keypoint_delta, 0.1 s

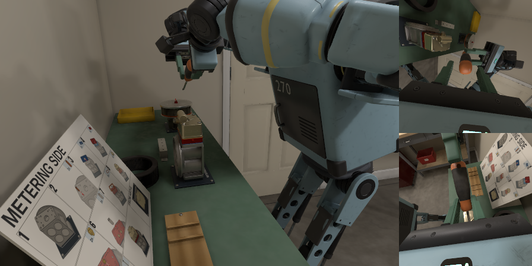R -32 90 728, 17 64 -75, -97 -2 -23, 26. L -14 54 651, -19 47 86, -9 -88 46, 55. Base. Camera 1276, -1 35 94, 100 3 0

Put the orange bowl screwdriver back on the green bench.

R500500500485499496516499504 L505487476500500501500500501 B500500500
